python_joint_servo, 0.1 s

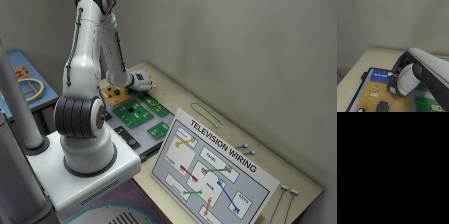R joints -45 42 124 35 -39 47, 505 416 32, 8 51 -85, 99 -15 0, 1, tips 25 49 154, 26 81 156, 9 62 93, -14 57 82, -30 58 75. Torso joints 585. Base. Camera -142 -636 967, 47 57 -67, 77 -64 0
arm.servo_j([-0.777, 0.731, 2.159, 0.607, -0.685, 0.825])
arm.gripper.move(0.001)
arm.move_thumb(0.025, 0.049, 0.154)
arm.move_index(0.026, 0.081, 0.156)
arm.move_middle(0.009, 0.062, 0.093)
arm.move_ring(-0.014, 0.057, 0.082)
arm.move_little(-0.030, 0.058, 0.075)
torso.move(0.585)
base.move(0.000, 0.000, 0.000)

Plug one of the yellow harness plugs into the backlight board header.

arm.servo_j([-0.778, 0.733, 2.158, 0.608, -0.687, 0.825])
arm.gripper.move(0.000)
arm.move_thumb(0.025, 0.056, 0.152)
arm.move_index(0.027, 0.074, 0.153)
arm.move_middle(0.009, 0.062, 0.090)
arm.move_ring(-0.015, 0.059, 0.080)
arm.move_little(-0.030, 0.059, 0.073)
